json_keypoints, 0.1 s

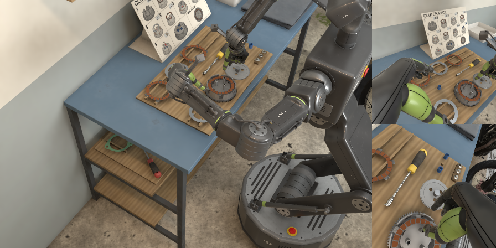R 428 22 117, 18 24 -95, 0 -97 -24, 17, tips 15 25 124, 15 70 126, 6 44 74, -10 40 66, -22 39 59. L 423 306 282, -21 -61 -77, -94 33 -1, 96, tips 15 12 123, 21 -106 124, 4 -106 125, -13 -107 122, -28 -104 102. Base. Camera -169 1276 1434, 34 -53 -78, -84 -55 1
{"right": {"points": [406.8, -6.3, 231.3, 428.1, 40.1, 121.1, 428.3, 4.2, 112.2], "thumb": [14.7, 24.6, 124.4], "index": [14.9, 69.6, 125.6], "middle": [5.9, 43.5, 73.6], "ring": [-10.2, 40.2, 65.7], "little": [-21.7, 39.5, 59.4]}, "left": {"points": [448.3, 379.1, 374.0, 368.5, 325.5, 281.7, 477.9, 286.8, 282.5], "thumb": [15.0, 12.0, 123.1], "index": [21.1, -105.7, 124.2], "middle": [4.0, -106.2, 125.3], "ring": [-12.5, -106.9, 121.5], "little": [-28.1, -104.4, 102.2]}, "base": [0.0, 0.0, 0.000]}

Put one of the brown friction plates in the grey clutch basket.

{"right": {"points": [408.7, -6.8, 231.9, 429.5, 39.5, 121.5, 429.7, 2.9, 112.6], "thumb": [14.5, 24.4, 124.4], "index": [14.9, 69.7, 125.5], "middle": [6.2, 43.8, 73.7], "little": [-21.5, 39.5, 59.6]}, "left": {"points": [449.4, 377.4, 374.5, 369.7, 323.8, 282.1, 479.1, 285.2, 282.9]}, "base": [0.1, 0.0, 0.000]}
